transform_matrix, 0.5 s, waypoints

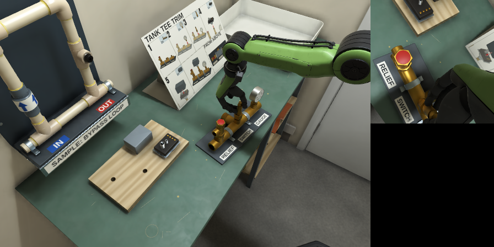R 596 -211 121, -59 -17 -79, 78 16 -61, 20, tips 14 30 124, 24 63 125, 6 66 125, -10 43 56. Base. Camera 446 410 773, 32 -56 -77, -87 -49 -1
matrix: -0.227 0.779 -0.585 0.596 0.973 0.158 -0.167 -0.211 -0.037 -0.607 -0.794 0.121; gripper: 0.020; thumb: 0.014 0.030 0.124; index: 0.024 0.063 0.125; middle: 0.006 0.066 0.125; ring: -0.010 0.043 0.056
base: 0.000 0.000 0.000

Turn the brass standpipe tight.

matrix: 0.767 0.514 -0.385 0.596 0.640 -0.657 0.398 -0.212 -0.049 -0.551 -0.833 0.122; gripper: 0.002; thumb: 0.017 0.042 0.121; index: 0.023 0.059 0.124; middle: 0.006 0.060 0.123
base: 0.000 0.000 0.002
